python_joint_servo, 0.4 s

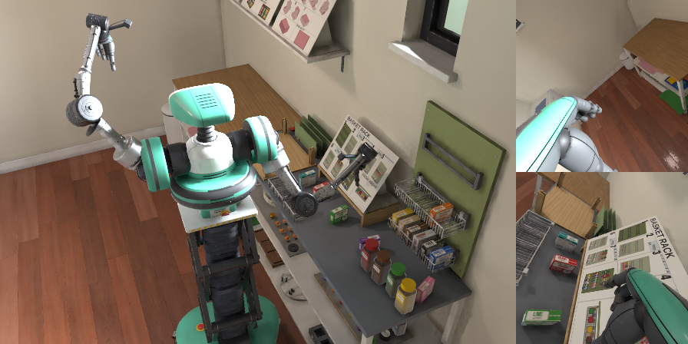R joints -35 15 96 107 71 -98 -51, 9 -629 260, 0 0 -100, 97 -25 0, 69, tips 15 -10 123, 15 104 124, 6 43 74, -10 40 66, -22 39 59. L joints -6 141 48 75 125 -92 23, 393 267 793, 0 0 -100, -100 0 0, 96, tips 15 12 123, 21 -106 124, 4 -106 125, -13 -107 122, -28 -104 102. Torso joints 436. Base. Camera -1457 252 1543, 77 -23 -60, -32 -95 -4
right.servo_j([-0.603, 0.254, 1.678, 1.863, 1.231, -1.708, -0.897])
right.gripper.move(0.069)
right.move_thumb(0.015, -0.010, 0.123)
right.move_index(0.015, 0.104, 0.124)
right.move_middle(0.006, 0.043, 0.074)
right.move_ring(-0.010, 0.040, 0.066)
right.move_little(-0.022, 0.039, 0.059)
left.servo_j([-0.108, 2.463, 0.833, 1.302, 2.188, -1.603, 0.400])
left.gripper.move(0.096)
left.move_thumb(0.015, 0.012, 0.123)
left.move_index(0.021, -0.106, 0.124)
left.move_middle(0.004, -0.106, 0.125)
left.move_ring(-0.013, -0.107, 0.122)
left.move_little(-0.028, -0.104, 0.102)
torso.move(0.436)
base.move(0.000, 0.000, 0.000)

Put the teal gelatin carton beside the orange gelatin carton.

right.servo_j([-0.585, 0.305, 1.534, 1.823, 1.277, -1.716, -1.095])
right.move_thumb(0.015, -0.011, 0.123)
right.move_middle(0.006, 0.044, 0.074)
right.move_ring(-0.010, 0.041, 0.065)
right.move_little(-0.021, 0.039, 0.059)
